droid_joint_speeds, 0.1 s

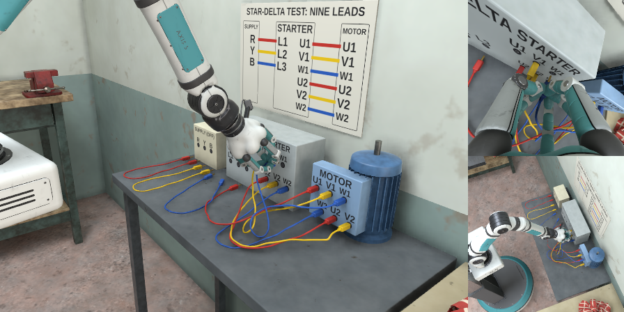R joints 10 33 119 8 -16 103, 675 -122 137, 67 -16 -72, -44 -87 -21, 7, tips 0 -11 140, 6 -3 137, 6 8 139, -3 13 141, -11 -9 141. Torso joints 718. Base. Camera -56 -674 493, 69 63 -35, 68 -74 0

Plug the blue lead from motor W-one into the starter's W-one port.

[0.02, 0.06, -0.06, -0.05, 0.01, 0.03, 1.00, 0.000, 0.000, 0.000, 0.000, 0.000, 0.000, 0.000, 0.000, 0.000, 0.000, 0.000, 0.000, 0.000, 0.000, 0.000, 0.000, 0.000, 0.000, 0.00]
